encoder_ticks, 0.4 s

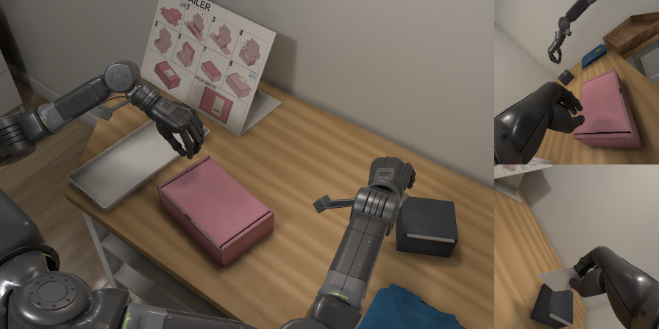R joints 70 54 -72 74 76 -25 -17, 675 -352 197, 49 -7 -87, 76 52 39, 0, tips 15 39 124, 21 53 125, 4 52 125, -12 48 122, -28 50 109. L joints 40 27 -30 94 79 -72 -40, 489 68 154, 8 -30 -95, -25 92 -31, 8, tips 15 -36 125, 21 -58 126, 4 -58 125, -12 -59 121, -27 -61 109. Torso joints 332. Base. Camera -38 -626 1047, 49 46 -74, 68 -73 -1
2847,2665,1233,2887,2907,1764,1850,0,15,39,124,21,53,125,4,52,125,-12,48,122,-28,50,109,2505,2358,1704,3122,2952,1225,1588,8,15,-36,125,21,-58,126,4,-58,125,-12,-59,121,-27,-61,109,332,0,0,2048

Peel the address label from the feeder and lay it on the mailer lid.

2759,2656,1314,3127,2419,1600,2353,0,15,40,124,21,53,125,4,52,125,-12,49,122,-28,50,109,2506,2358,1704,3122,2952,1226,1588,8,15,-35,125,21,-58,126,4,-58,125,-12,-59,121,-27,-61,109,332,0,0,2048
